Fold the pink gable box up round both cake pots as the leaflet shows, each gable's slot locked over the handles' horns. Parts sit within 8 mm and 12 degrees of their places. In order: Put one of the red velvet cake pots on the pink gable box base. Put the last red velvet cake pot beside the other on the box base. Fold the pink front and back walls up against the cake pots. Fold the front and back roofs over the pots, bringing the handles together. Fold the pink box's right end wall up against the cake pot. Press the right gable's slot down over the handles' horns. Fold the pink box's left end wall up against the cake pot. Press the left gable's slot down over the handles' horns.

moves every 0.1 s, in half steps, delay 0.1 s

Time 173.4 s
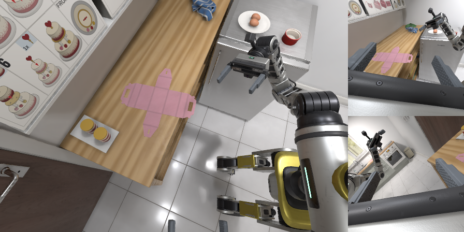C568 R557625327436507423432541561110e636675350 L519609232504507600595529494110e555664159

hold
R500494500 L500494500
R500480500e500482500 L500480500e500482500
R500468500e500466498 L500468500e502466500
R500466500e503462497 L500464500e504462501
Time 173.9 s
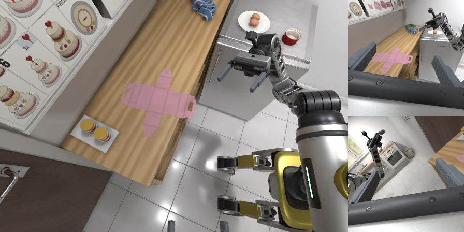C568 R557622327436507423432541561110e636673350 L519606232504507600595529494110e555662159

R500474500e503472497 L500474500e502472500
L500488500
R500498500
hold
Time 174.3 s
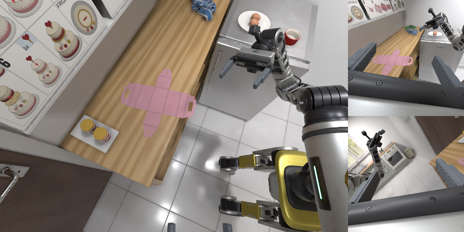C568 R557618327436507423432541561110e636667349 L519601232504507600595529494110e555656159

hold
hold
hold
B501500495
B502500487
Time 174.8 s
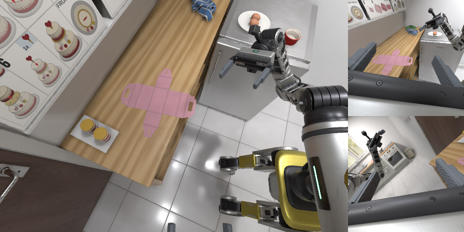C568 R557618327436507423432541561110e636667350 L519601232504507600595529494110e555656159

B503500477
L500500502 B504500467
B505500459
R502500502 L500500502 B507500451
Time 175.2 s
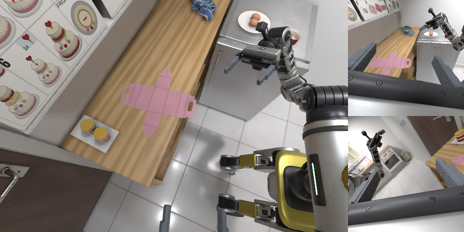C568 R562618332430507429437541566110e642667349 L517601241512507599595529486110e548656164

B508499444
B509499437
B509499432
B509500428
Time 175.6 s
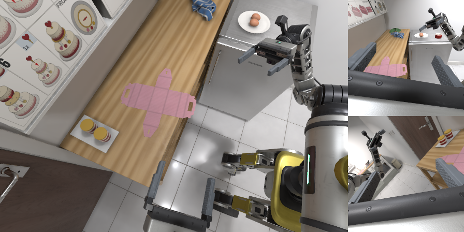C568 R575618343418507443450541576110e655667344 L514601261530507595591529469110e531656178

B510500424
B511499421
R500500500 L500500502 B511499420
B510499421
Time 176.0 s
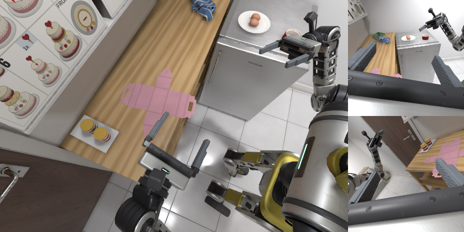C568 R594618352407507464469541586110e672667335 L515601287552507585581529449110e513656202

B510499422
B510499424
B510500428
B509500433
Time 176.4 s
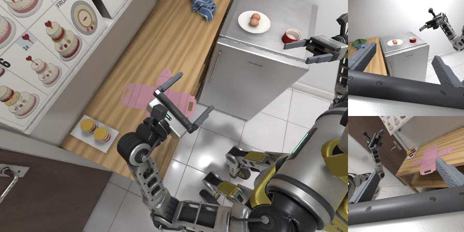C568 R615618356401507487491541591110e687667321 L523601312570507571566529431110e500656230

B508499438
B508499444
B507500451
B505500460
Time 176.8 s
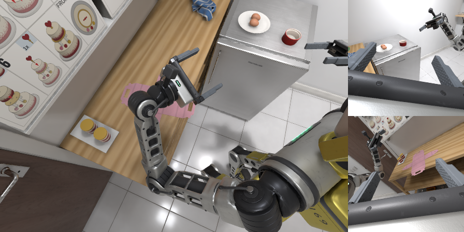C568 R631618357400507505507541591110e696667308 L533601330582507557552529420110e495656255

R498500500 L498500498 B504500468
B503500477
B502500487
R498498500 L498500498 B503500496
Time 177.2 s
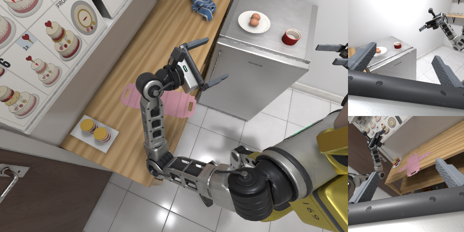C568 R639618356401507514516541590110e699667300 L538601337587507549545529416110e495656268

R498498500 L498500498 B512500500
B528500500
B541500499
B546500499
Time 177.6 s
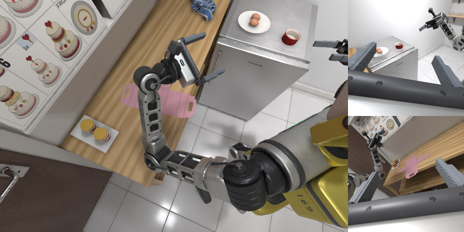C568 R636617362401507514516541590110e697667305 L535601344587507549545529416110e492656274

B541500500
B528500500
B511500501
B502500511
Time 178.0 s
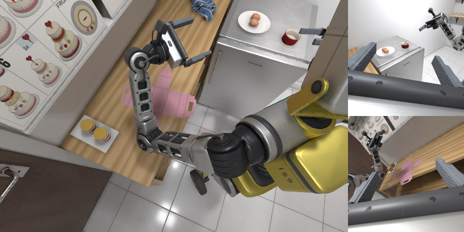C568 R628618377401507514516541590110e690667320 L528602359587507549545529415110e485656289

B503500528
R498500502 B508500545
R495502505 L495502503 B511501556
B513501561
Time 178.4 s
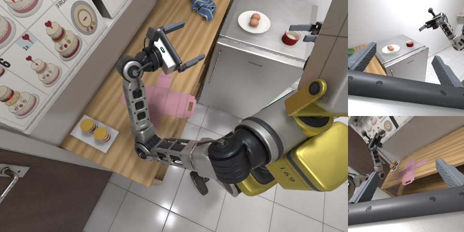C568 R618617382400507504507541591110e685667329 L520601353582507557553529420110e483656283

B513501560
B511500552
L500500500 B508500539
B505500521
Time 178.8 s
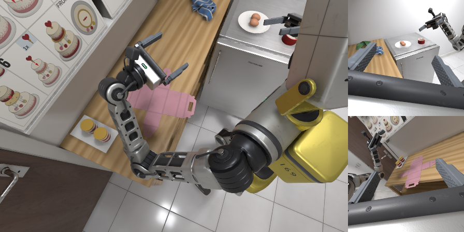C568 R597618388401507487491541591110e672667349 L505601344571507570566529431110e482656267

R502500498 L502500500
hold
hold
hold
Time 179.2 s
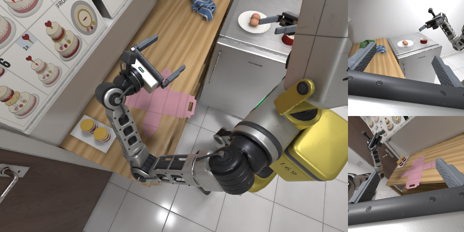C568 R595617389401507485489541591110e669667353 L504601342569507572567529432110e482656264

R500500500
hold
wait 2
R493506496502496500500 L493508496498496500500
R482514490506490499500 L482518490496490499500
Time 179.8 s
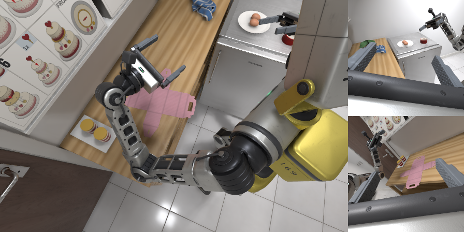C568 R595618389401507485489541591110e669667353 L504601342569507572568529432110e482656264

R468524480511482498500 L464532479492482498500
R457536472513476497494 L451544472487476495500
R450542468515470495500 L442554466485472495500
R446546465517468496490 L437558463485470495496
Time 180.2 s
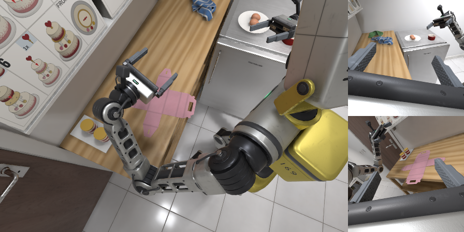C568 R587624384405510471475534591104e667668355 L495609337558511581578522441110e484659254

R446546465519468496500 L434558465484468496500
R446546465519468498492 L437558463484468496497
R448548468517468498500 L437560463485470495500e532512448
R448548468517468496491 L435560463483470494500e533512456
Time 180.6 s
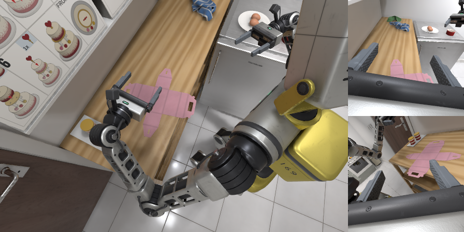C568 R575634376415517450453522586088e663668362 L481622329537519591591514460103e490661238

R448546468517468496500 L435560463483468494500
R448546468517470496492 L435558461484468496495
R447548470519470496500 L436558459484468496500
R449548470519468496491 L436560459485468495500
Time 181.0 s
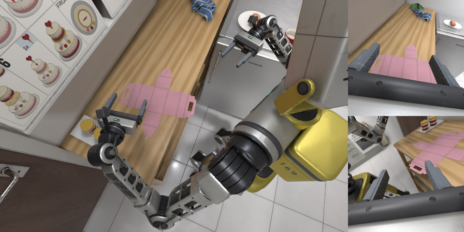C568 R563645369430528434434513574071e655667372 L466635320516529594598506482098e497664229

R449548470517468496500 L436560459485468495500
R449548470517468496492 L434560458482468496495
R449548470517470498500 L434560458482468496500
R449546470517470498492 L436560459485470495497
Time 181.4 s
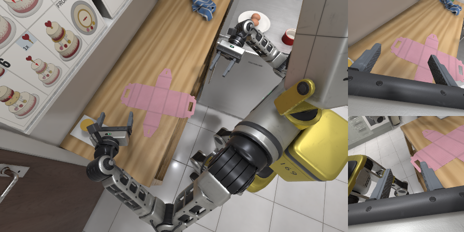C568 R552656362450539423418505557054e641667380 L452649311494541591600502506093e503664223

R449546470519468496500 L436558457485468495500e514504491
R449548472519468496491 L436558457484468496500
R452546475517470498500 L442556458484470496500
R458540478515474497486 L447550461487474495493
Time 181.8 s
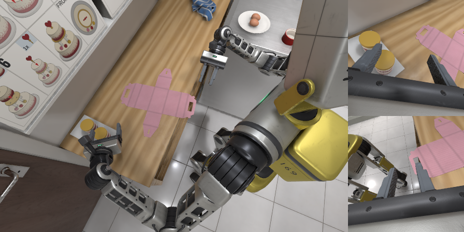C568 R541666355470551419406501535037e623667383 L438662301475551582596500529090e506664220

R469530485511482498500 L461538473491480496500
R480518489508488500500 L475524482492488498500
R491508496504494499500 L490510491496494499500
hold
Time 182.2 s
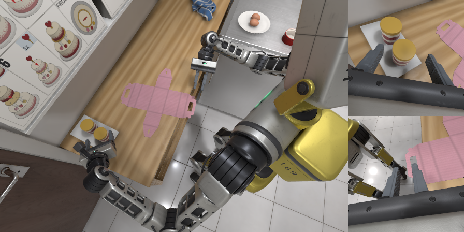C568 R534672352482557420403500522023e611666384 L430669295466557575591500541083e506664219

hold
hold
hold
L499508504
L496518509
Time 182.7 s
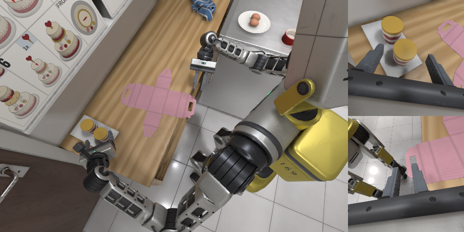C568 R534672352482557420403500523023e611666384 L430669295466557575591500542083e506664219

L492532517
L491544521
L490546524500500502500
L490542524
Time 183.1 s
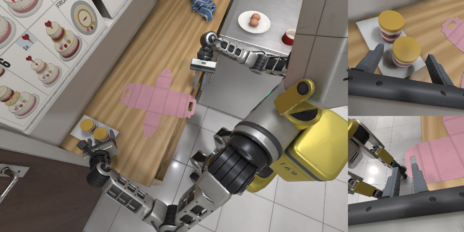C568 R534672352482557420403500523023e611666384 L428677299466557575591500542083e506665221

L489536522
L489526520
L493518515
L496510509
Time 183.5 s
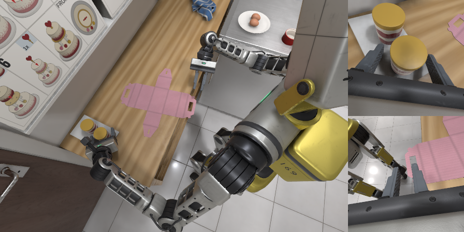C568 R534672352482557420403500523023e611666384 L426684304466557575591500541083e505667225

L499504504
hold
hold
L500500500500500500464
hold
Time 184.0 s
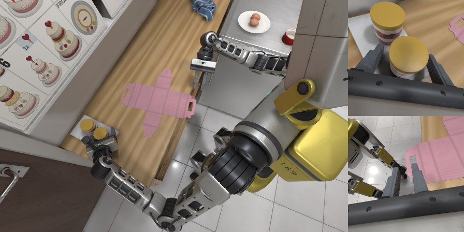C568 R534672352482557420403500523023e611666384 L426685305466557574591500542083e505668226

hold
hold
hold
hold
L502488500500500500496
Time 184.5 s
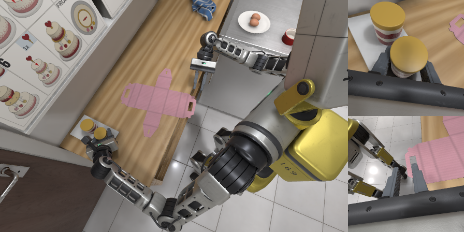C568 R534672352482557420403500523023e611666384 L426685305466557574591500542050e505668226

L505474503500502500500e496498501
L507450506500504500500e485492501
L512430511500504500500
L522428519500508500500
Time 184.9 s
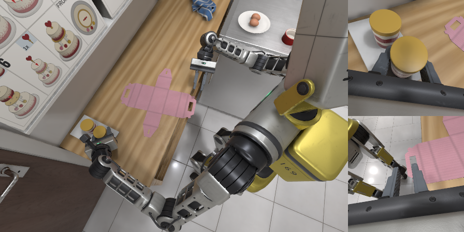C568 R534672352482557420403500523023e611666384 L427679306467557575592500540050e503667226

L534438530500514498500
L551458546500522498500
L566478560500528500500
L579492569500530500500e490506524
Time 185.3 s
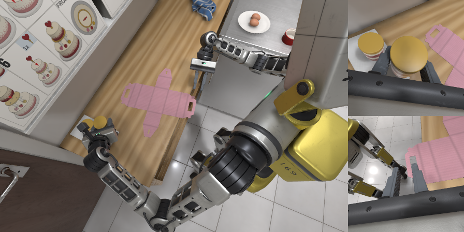C568 R534672352482557420403500523023e611666384 L434666312475558578595500531050e498663226

L584496574502532500500
L586498575502534500500
L586500573500534500500
L586500573500534498500e487510546
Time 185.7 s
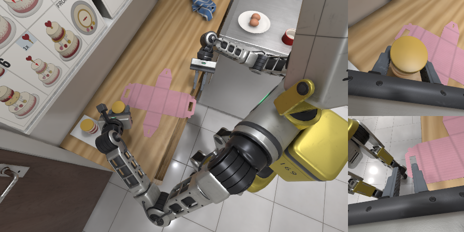C568 R534672352482557420403500523023e611666384 L452665329494558582600500507050e496664232

L586500573500532498500e490512555
L583502570500530500500e493512556
L578508565500528500500
L571516559502522500500
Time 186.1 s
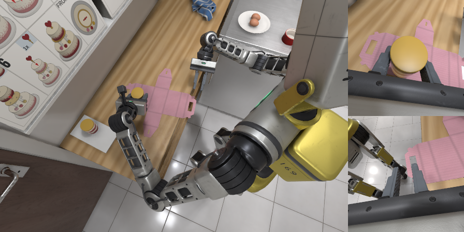C568 R534672352482557420403500523023e611666384 L471666345515558580598500482050e493666244

L563526555502516500500
L553534547500510500500
L545536539500506500500
L531528527500504500500
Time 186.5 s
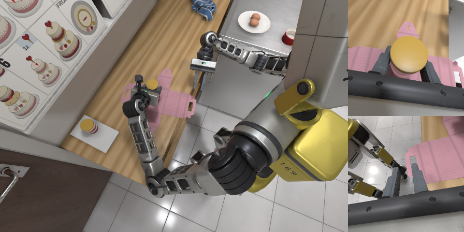C568 R534672352482557420403500523023e611666384 L485671357525558578595500469050e495669253

L519518517
L508508508
hold
hold
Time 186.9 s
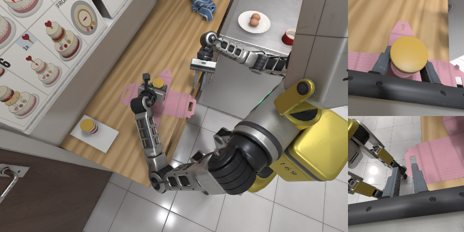C568 R534672352482557420403500523023e611666384 L490676362527558577595500468050e497671256

hold
L500508500
L500518500
L500534500e517512496
L500544498
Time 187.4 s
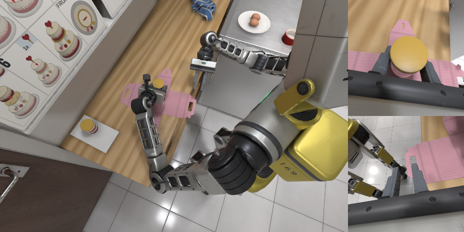C568 R534672352482557420403500523023e611666384 L490678362527558577595500468050e497672255

L500538500502500498500
L500526500
L498516500500500500500
L500508500
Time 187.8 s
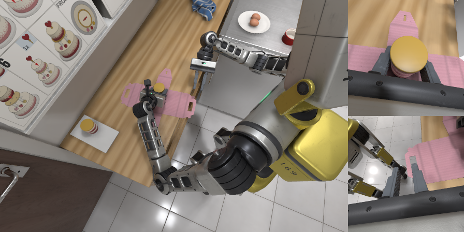C568 R534672352482557420403500523023e611666384 L490686362527557578595500467050e501674254

hold
L500500500500500500524
hold
hold
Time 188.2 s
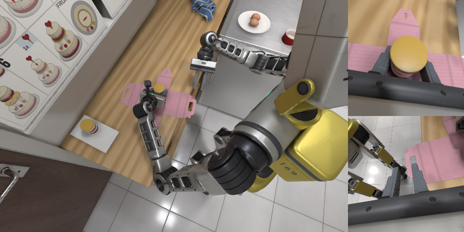C568 R534672352482557420403500523023e611666384 L490687362527557578595500467061e501674254

hold
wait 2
L499490494
L497478487
L493458478
